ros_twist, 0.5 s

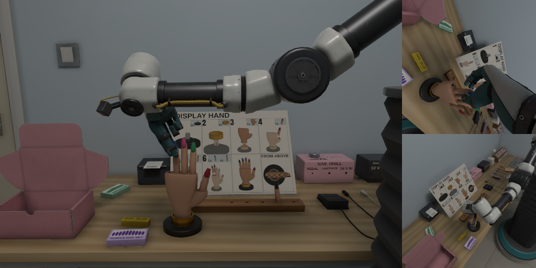R 546 -297 207, -43 -10 -90, 37 -93 -7, 21, tips 15 29 125, 24 65 125, 7 65 126, -10 40 66, -21 39 59. Base. Camera 362 423 387, 15 -97 -18, -99 -15 -2

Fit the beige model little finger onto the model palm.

twist: {linear: {x: -0.002, y: 0.000, z: 0.071}, angular: {x: 0.00, y: 0.00, z: 0.00}}
gripper: {position: 0.021}
thumb: {thumb_x: 0.000, thumb_y: 0.000, thumb_z: 0.000}
index: {index_x: 0.000, index_y: 0.002, index_z: 0.000}
middle: {middle_x: 0.000, middle_y: 0.000, middle_z: 0.000}
ring: {ring_x: 0.000, ring_y: 0.000, ring_z: 0.000}
little: {little_x: 0.000, little_y: 0.000, little_z: 0.000}
cmd_vel: {linear: {x: 0.000, y: 0.000}, angular: {z: 0.000}}
